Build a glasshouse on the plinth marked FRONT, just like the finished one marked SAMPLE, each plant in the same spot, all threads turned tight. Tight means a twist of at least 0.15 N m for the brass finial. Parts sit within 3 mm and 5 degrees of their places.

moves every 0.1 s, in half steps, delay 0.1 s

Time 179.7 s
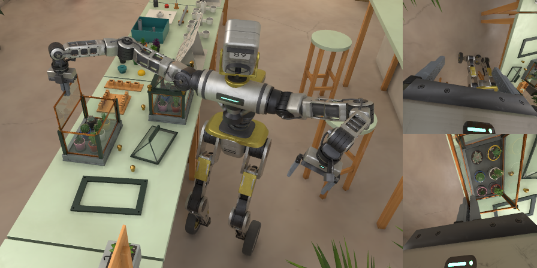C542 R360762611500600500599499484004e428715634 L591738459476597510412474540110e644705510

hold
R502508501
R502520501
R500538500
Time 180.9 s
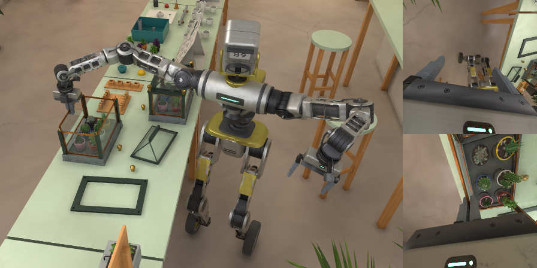C542 R360790611500600500599500484004e427721635 L591738459476597510412474540110e644705510

R502520501
R500512500
R500506500
R500502500
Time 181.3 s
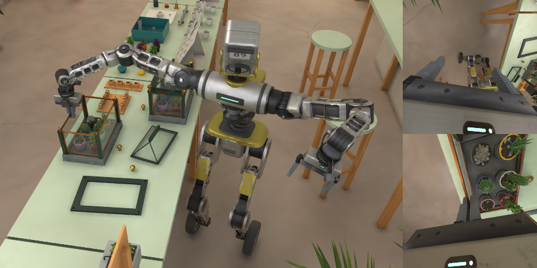C542 R360794611500600500599500484004e426723635 L591738459476597510412474540110e644705510

hold
hold
R502502501500500500513
hold
hold
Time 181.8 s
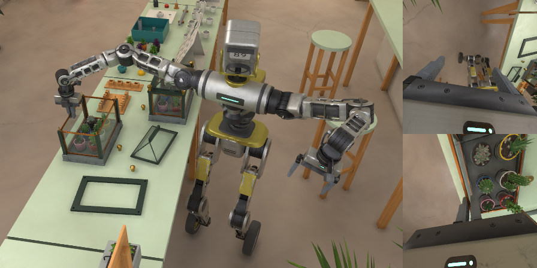C542 R360795611500600500599500484017e426723635 L591738459476597510412474540110e644705510

hold
hold
hold
hold
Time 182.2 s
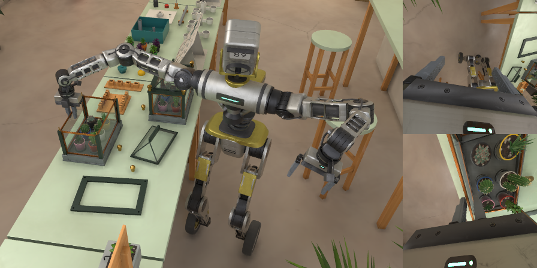C542 R360795611500600500599500484017e426723635 L591738459476597510412474540110e644705510

Re502510505
hold
R498500499e502516505
Re502516505
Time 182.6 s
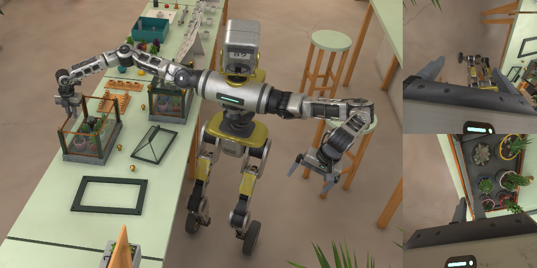C542 R360795611500600500599500484017e426725636 L591738459476597510412474540110e644704510

hold
Re502514505
hold
hold
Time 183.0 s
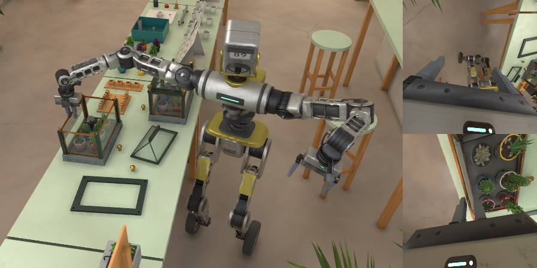C542 R360795611500600499599500484017e426728637 L591738459476597511412474539110e644705510

Re500510504
hold
Re502512505
Re502512505
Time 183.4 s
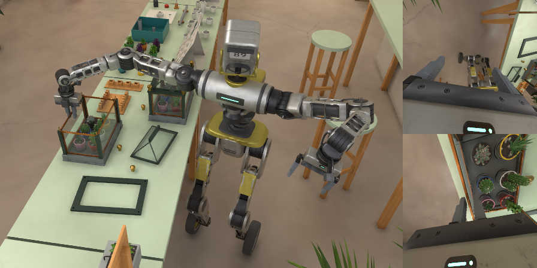C542 R360795611500600499599500484017e427730637 L591738459476597510412474540110e644705510

Re502514505
R500500500e502512505
Re502514505
Re502514505
Re502514505
Re502514505
Re502514505
Re502514505
Re502514505
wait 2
R500498500
R500490500
R500478500
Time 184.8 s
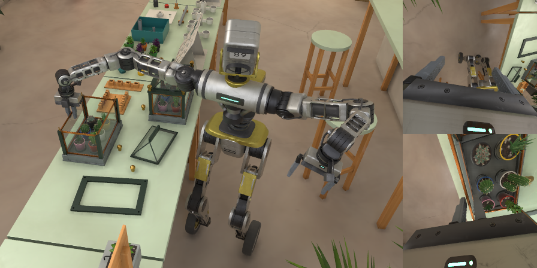C542 R360795611500600500599500484017e427730637 L591738459476597510412474540110e644705510

R500460500
R499444497
R505438487502496501500
R513442468502488501533
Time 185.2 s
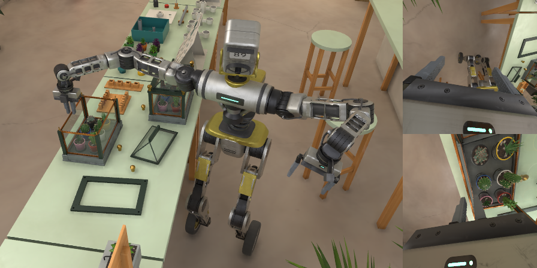C542 R360786611500600499599500484017e427729638 L591738459476597510412474540110e644705510

R527460444500476500500
R537482422500466500500
R544498405500460500500
R549506397500456500500
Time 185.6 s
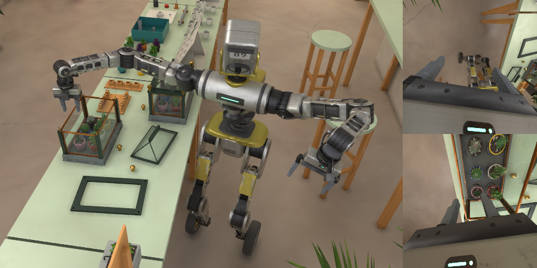C542 R365777599499600500600501501050e427729637 L591738459476597510412474540110e644705510

R550510395500454500500
R550512395499452497500
R549516397499454497500
R548522399500456500500
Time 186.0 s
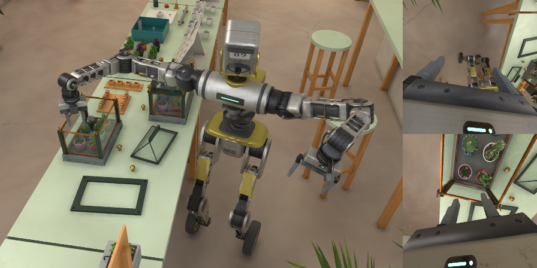C542 R376779577500600500594500535050e423732630 L591738459477597510412474540110e644705510

R549532401500456500500
R547544405500458500500
R543554407500460500500
R543558407500460500500e493524434
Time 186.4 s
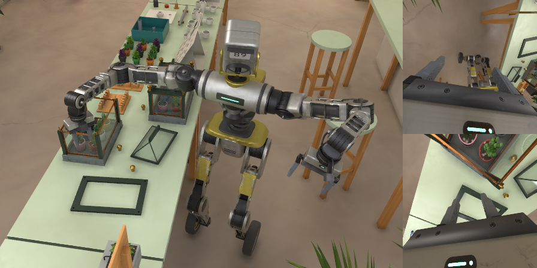C542 R386786555500600500577500564050e420739618 L591738459477597510412474540110e644705510

R543558407498460499500e497524432
R543556407498460499500e503532426
R544558410500460500500
R544558410499460502500
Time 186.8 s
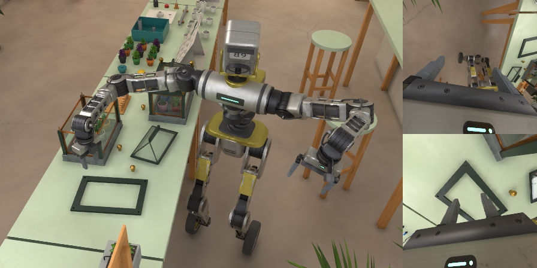C542 R396799534500600500554499584050e420745602 L591738459476597510412474540110e644705510

R544558410499460502500
R542556409500462500500
R537550418500464500500
R533544429499470502500
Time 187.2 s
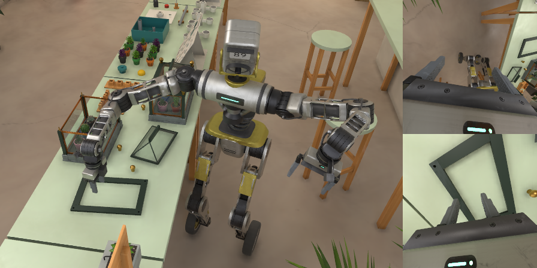C542 R405812514500600501526499597050e424752583 L591738459476597510412474540110e644705510

R523530451497478501500
R514518471498486499500
R505508487
hold
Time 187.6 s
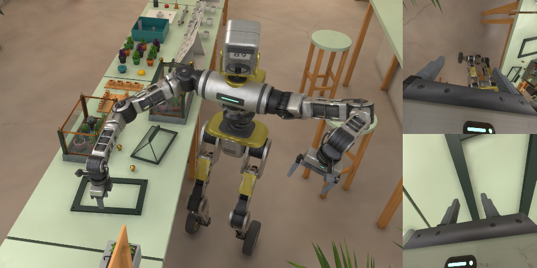C542 R411819503500600500508500600050e429755572 L591738459476597510412474540110e644705510

hold
hold
hold
hold
R503512499
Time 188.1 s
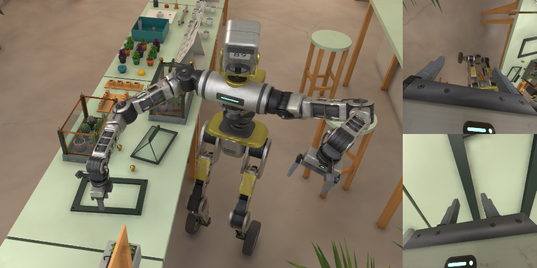C542 R411819502500600500508500600050e430755571 L591738459476597510412474540110e644705510

R504526500
R506544501
R504552500499500502500
R503542499
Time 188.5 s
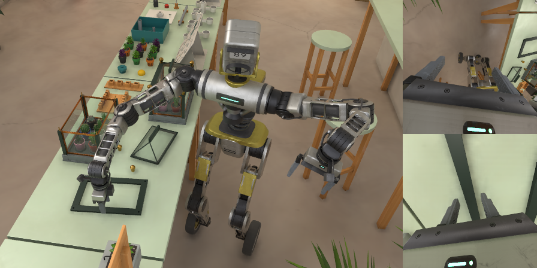C542 R412826502500600500508500600050e431758571 L591738459476597510412474540110e644705510

R501524498
R500510500
R500504500
R500500500
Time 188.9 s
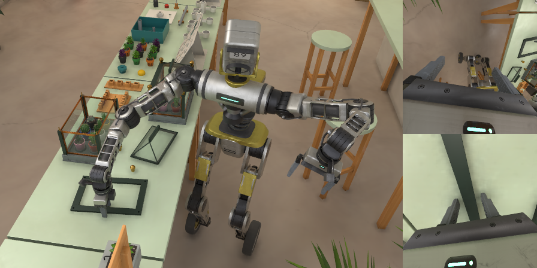C542 R412831502500600500508500600050e432760570 L591738459476597510412474540110e644705510

hold
hold
R500500500500500500460
R500500500500500500460
R500500500500500500460
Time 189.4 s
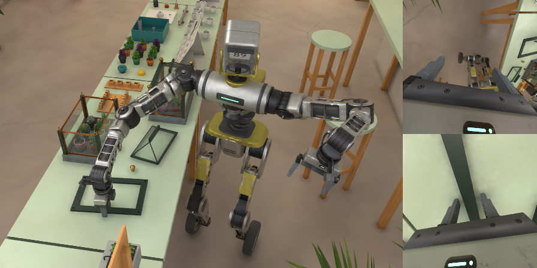C542 R412831502500600500508500600032e432760570 L591738459476597510412474540110e644705510

R500500500500500500490
R500500500500500500490
R500500500500500500490
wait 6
R498500499
hold
hold
hold
R500492500
R500480500
